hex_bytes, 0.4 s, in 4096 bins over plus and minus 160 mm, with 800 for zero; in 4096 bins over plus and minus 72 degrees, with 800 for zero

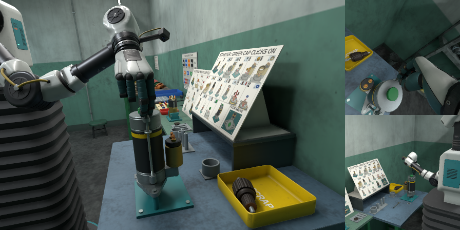R -69 107 467, 0 100 0, 34 0 -94, 0, tips 14 43 122, 23 50 124, 6 52 125, -10 42 58, -22 41 53. Base. Camera 361, -2 25 97, 100 7 0

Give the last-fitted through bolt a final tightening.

8057FE7D38028007B3FFF7F977D81B81687C8118078858158017F28367FC7F3834800800800
